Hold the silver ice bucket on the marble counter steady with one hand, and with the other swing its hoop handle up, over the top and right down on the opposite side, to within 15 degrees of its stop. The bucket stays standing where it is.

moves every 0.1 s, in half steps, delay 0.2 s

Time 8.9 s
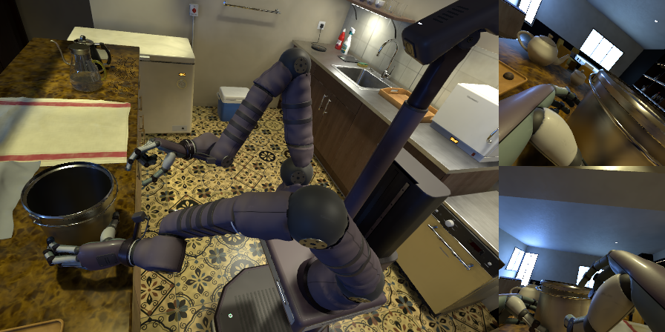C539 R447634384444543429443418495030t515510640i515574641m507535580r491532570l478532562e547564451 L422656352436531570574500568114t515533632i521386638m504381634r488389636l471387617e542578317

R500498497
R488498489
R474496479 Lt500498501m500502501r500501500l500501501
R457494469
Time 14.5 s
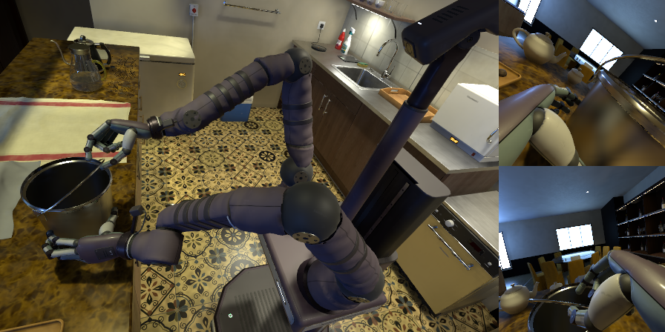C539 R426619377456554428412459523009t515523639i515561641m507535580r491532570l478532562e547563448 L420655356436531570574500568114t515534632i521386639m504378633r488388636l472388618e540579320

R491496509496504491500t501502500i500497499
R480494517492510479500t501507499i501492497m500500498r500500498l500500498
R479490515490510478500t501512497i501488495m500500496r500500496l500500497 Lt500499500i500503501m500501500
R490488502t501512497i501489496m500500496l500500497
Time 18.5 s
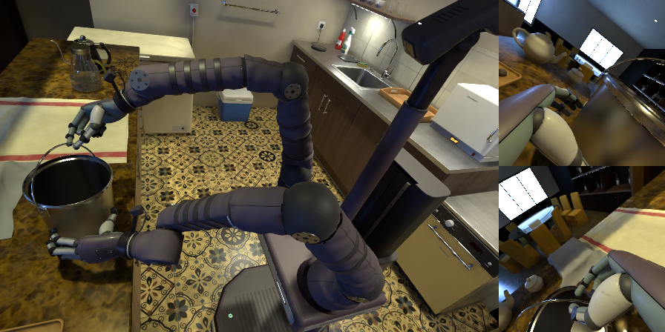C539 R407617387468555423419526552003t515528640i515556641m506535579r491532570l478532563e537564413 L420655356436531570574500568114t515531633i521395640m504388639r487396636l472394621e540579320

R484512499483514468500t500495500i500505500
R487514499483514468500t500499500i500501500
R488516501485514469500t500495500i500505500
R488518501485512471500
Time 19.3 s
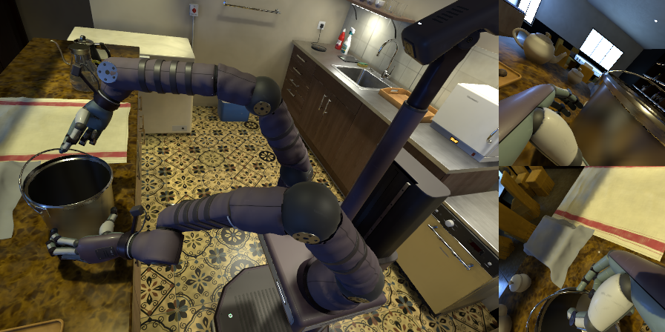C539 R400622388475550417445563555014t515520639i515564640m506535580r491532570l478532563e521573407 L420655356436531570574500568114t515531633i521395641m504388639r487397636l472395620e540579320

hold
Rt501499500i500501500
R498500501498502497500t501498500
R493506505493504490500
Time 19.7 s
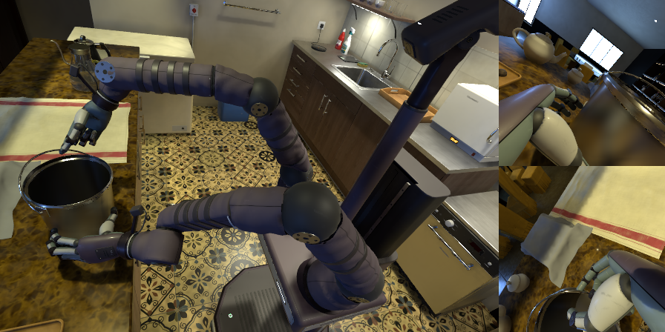C539 R400623388475550417447564555015t515520639i515565640m506535580r491532570l478532563e521574407 L420655356436531570574500568114t515531634i521395641m504388639r487397636l472395620e540579320

R492512506490506485500t500497500i500502500
R492516506490508482500t500499500i500501500
R496516501490506482500t500497500i500503500
R496516501490506482500t500499500i500501500
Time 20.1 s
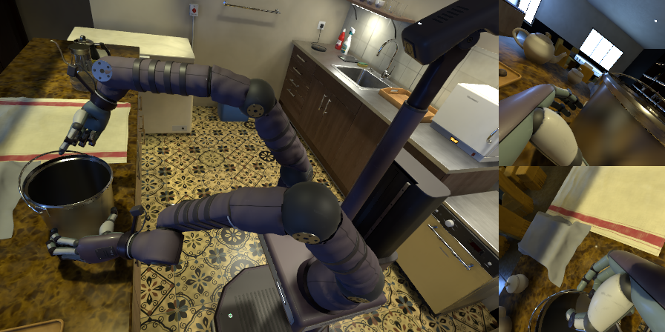C539 R399624388476548416451569554018t515518639i515566641m506535580r491532570l478532563e518575407 L420655356436531570574500568114t515531634i521395641m504388639r487397636l472395620e540579320

R497518500491506484500t500496500i500504500
R499520498491506484500t500499500i500501500
R500518497494504487500t500495500i500504500
R503518498493504490500t500498500i500501500
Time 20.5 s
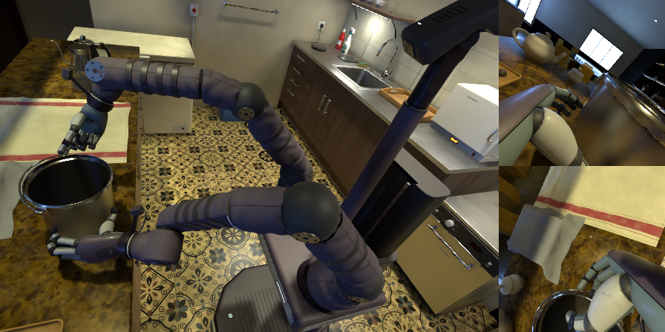C539 R398627388477546414461577551022t515515639i515570641m506535580r491532570l478532563e513579408 L420655356436531570574500568114t515531634i521395641m504388639r487397636l472395620e540579320

R505518497t500496500i500503499
R508518497
R507514500
hold
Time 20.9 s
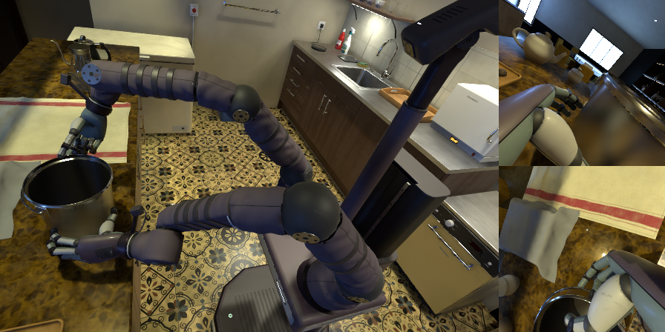C539 R398631388478544413468581549028t515512639i515574641m506535580r491532570l478532563e511581408 L420655356436531570574500568114t515531634i521395641m504388639r487397636l472395620e540578320

Ri500499501
hold
hold
R503498498502498499500
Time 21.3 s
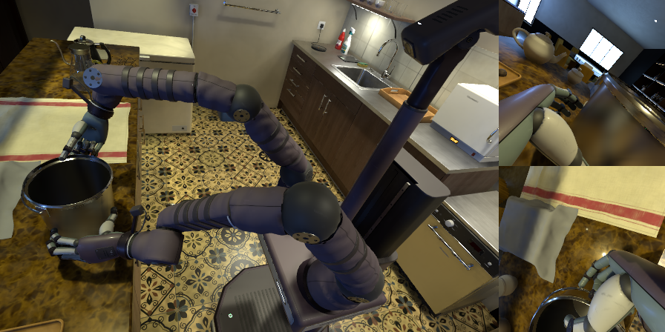C539 R398633388478543413468581549030t515510639i515575640m506535580r491532570l478532563e511580408 L420655356436531570574500568114t515531634i521395641m504388639r487397636l472395620e540579320

R503498498502486499500
R503498498500472500500
R504498499500464500500
R508498497498464501500
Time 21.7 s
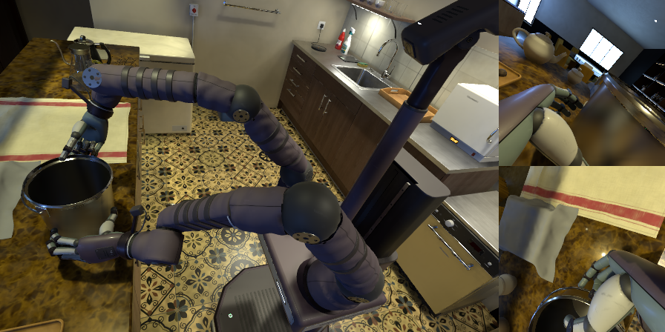C539 R398633388480544412467581548030t515510639i515574641m506535580r491532570l478532563e510581409 L420655356436531570574500568114t515531634i521395641m504388639r487397636l472395620e540579320

R510498490498474501500 L507498495
R514498485 L510498490
R516498481500496500500 L513498484
R520496479 L516498481
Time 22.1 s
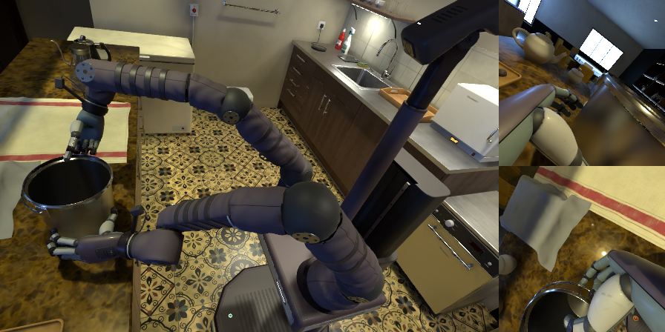C539 R400633387499544410458581540030t515510639i515574641m506535580r491532570l478532563e505586413 L420655356436531570574500568114t515531634i521395641m504388639r487397636l472395620e540578320

R520498479 L517498479
R518498480 L516496481
R515498483i500498499 L515498483i500501500
R512498486 L512498486
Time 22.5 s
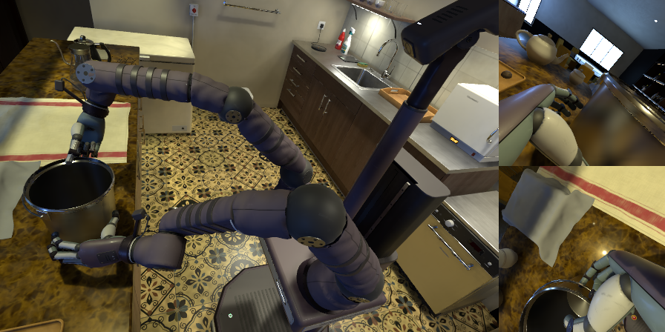C539 R402633384500544410457581540030t515510639i515575641m506535580r491532570l478532563e507584412 L422655353436531570574500568114t515531634i521395641m504388639r487397636l472395620e542578318

R509498491
hold
R503498498i500498500
hold
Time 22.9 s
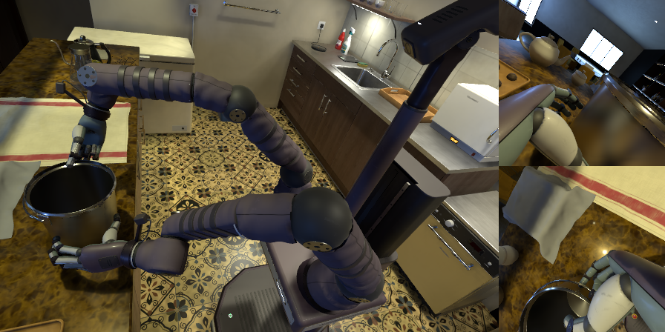C539 R404633382500544410457581540030t515510639i515574640m506535580r491532570l478532563e508583411 L424655351436531570574500568114t515531634i521396641m504388639r487397636l472395620e543577316

hold
R499498513500500503500t500497500i500502500 L514498488498500501500t500501500i500498499m500498499r500497499l500497499
R493496529501502504500t500494500i500505500 L523496477494502499500t500508496i500486493m500490494r500485494l499487493
R489494547500504507500t500495500i500506500 L533494467493502497500t500515489i500481489m500482487r500474486l498478485
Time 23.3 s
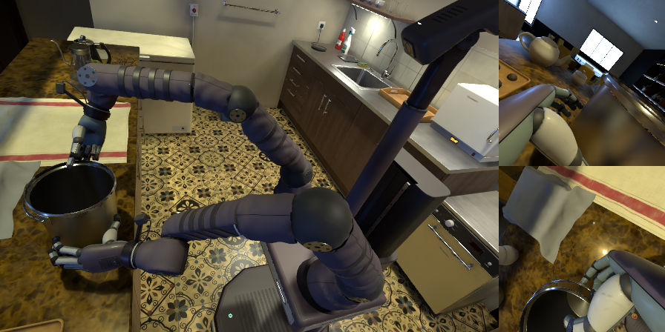C539 R404633381500544410457581540030t515510639i515574640m506535580r491532570l478532563e508583410 L424655351436531570574500567114t515531634i521395641m504388639r487397636l472395620e543577316

R488492552501504509500t500495500i500506500 L538490464493502497500t500514488i500480488m500487489l497478482
R487490558501504512500t500496500i500504500 L542488459492502496500i500485490m500490492l498486488
R489486564501504512500t500494500i500506500 L544482455491502497500t500503496i500490493m500494496r500493495l499494494
R492478569501504512500t500496500i500504500e500496522 L545474452489502495500
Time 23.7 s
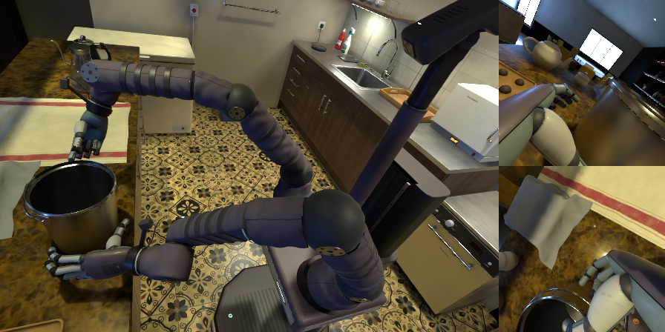C539 R402632388497544410455579540039t515504639i515580640m506535580r491532570l478532563e508582413 L429655346437534570574501567114t515545624i521376630m504372627r487373623l470373606e547575313

R497472573501506512500t500495500i500506500 L547466452489502495500
R504460573502506513500 L547454452488502496500
R510450574501506516500t500495500i500505500 L547444452487502495500
R516442569501506516500t500496500 L540438460487502495500
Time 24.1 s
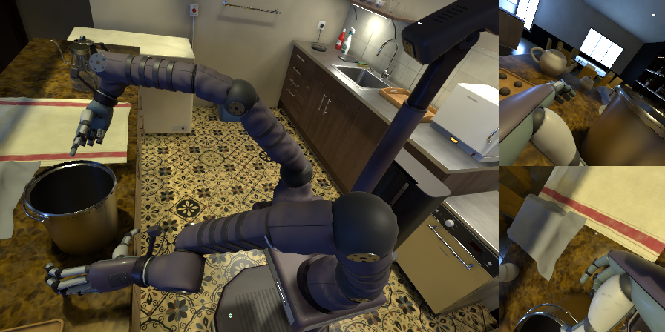C539 R400629400492544411450576542048t515498640i515587640m506535580r491532570l478532563e509581418 L436651337438540568575504566114t515548620i521367623m504366624r487366619l469367600e556570309

R520440560502506513500t500494500i500505500 L534438469489504495500
R519448541501504512500 L524448478491504497500
R516462526500504507500 L516460484493502497500
R510478515 L509476491
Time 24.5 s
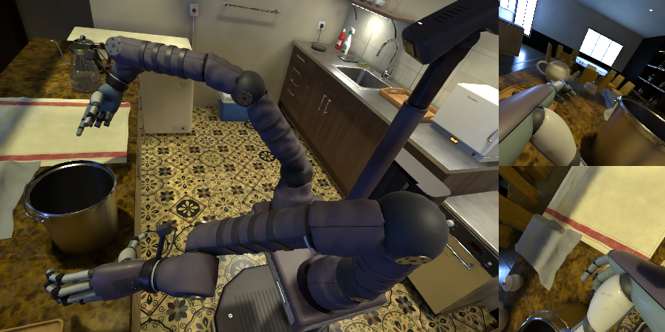C539 R402620413484544412445570545057t515492640i515592640m506535580r491532570l478532563e514576423 L443642330440547565576507565114t515548620i521366623m504366623r487366619l469367600e570565306

hold
hold
hold
hold
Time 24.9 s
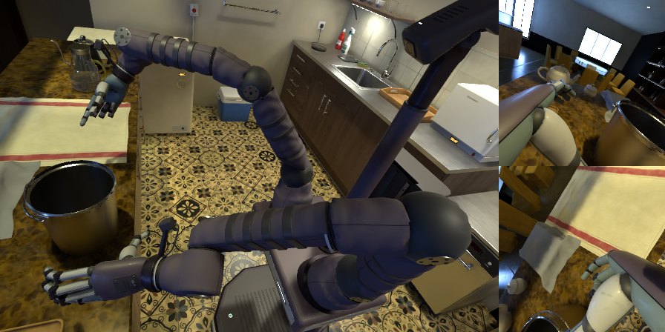C539 R403615416481544412444569546061t515489640i515594640m506535580r491532570l478532563e517573425 L445637327442550564577508564114t515548620i521366623m504366623r487366619l469367600e574563306

hold
hold
hold
hold
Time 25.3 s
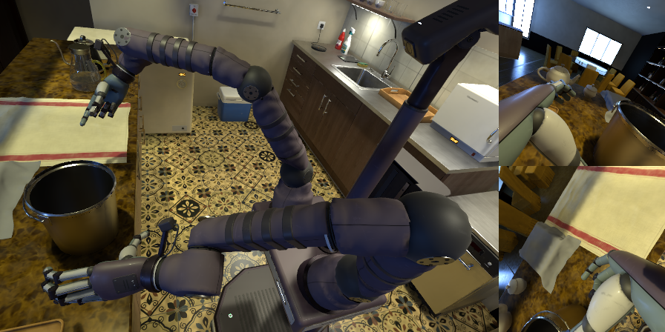C539 R403615416481544412444569546061t515489640i515595640m506535580r491532570l478532563e517573425 L445637327442550564577508564114t515548620i521366623m504366623r487366619l469367600e575563306

hold
hold
hold
hold
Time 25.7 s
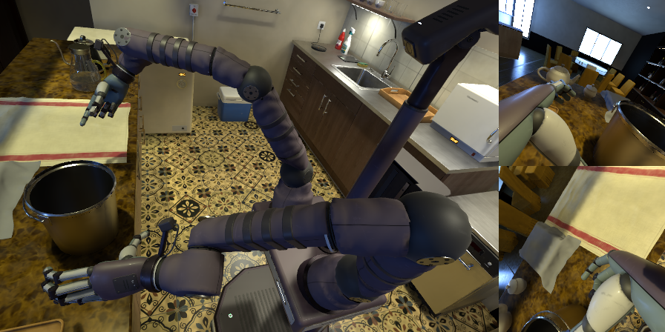C539 R403615416481544412444569546061t515489640i515595640m506535580r491532570l478532563e517573425 L445637327442550564577508564114t515548620i521366623m504366623r487366619l469367600e575563306

hold
hold
hold
hold
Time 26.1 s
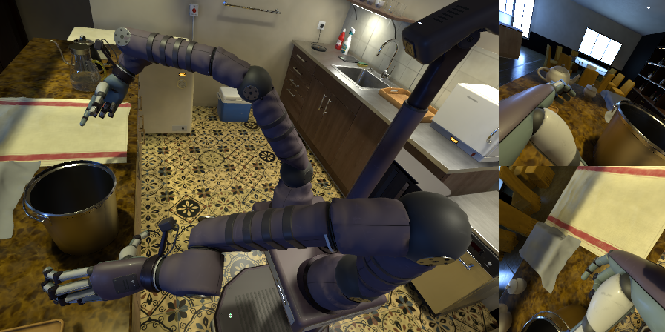C539 R403615416481544412444569546061t515489640i515595640m506535580r491532570l478532563e517573425 L445637327442550564577508564114t515548620i521366623m504366623r487366619l469367600e575563306

hold
hold
hold
hold
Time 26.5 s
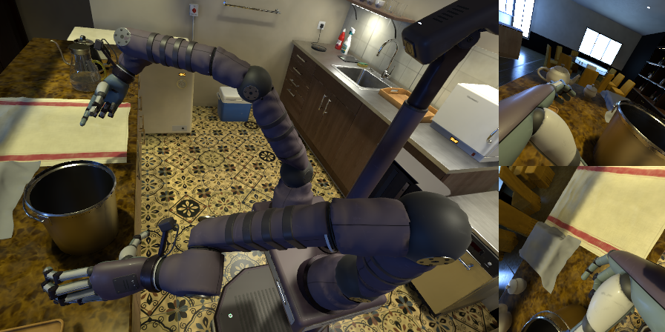C539 R403615416481544412444569546061t515489640i515595640m506535580r491532570l478532563e517573425 L445637327442550564577508564114t515548620i521366623m504366623r487366619l469367600e575563306

done
